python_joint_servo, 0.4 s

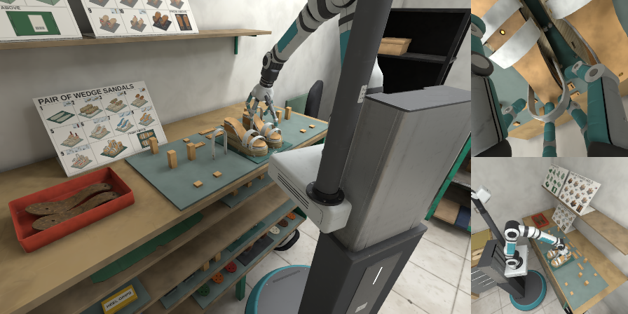R joints -3 12 119 10 34 -26, 569 49 135, 27 11 -96, 89 35 29, 94, tips 0 -119 127, 48 -15 147, 13 19 146, -13 19 146, -49 -16 146. Torso joints 706. Base. Camera -402 577 543, 79 -35 -51, -39 -92 2
arm.servo_j([-0.048, 0.204, 2.077, 0.168, 0.589, -0.458])
arm.gripper.move(0.094)
arm.move_thumb(0.000, -0.119, 0.127)
arm.move_index(0.048, -0.015, 0.147)
arm.move_middle(0.013, 0.019, 0.146)
arm.move_ring(-0.013, 0.019, 0.146)
arm.move_little(-0.049, -0.016, 0.146)
torso.move(0.706)
base.move(0.000, 0.000, 0.000)

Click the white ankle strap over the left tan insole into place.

arm.servo_j([-0.044, 0.131, 2.066, 0.146, 0.674, -0.429])
arm.gripper.move(0.093)
arm.move_index(0.049, -0.015, 0.146)
arm.move_middle(0.013, 0.018, 0.146)
arm.move_ring(-0.013, 0.018, 0.146)
arm.move_little(-0.049, -0.016, 0.147)
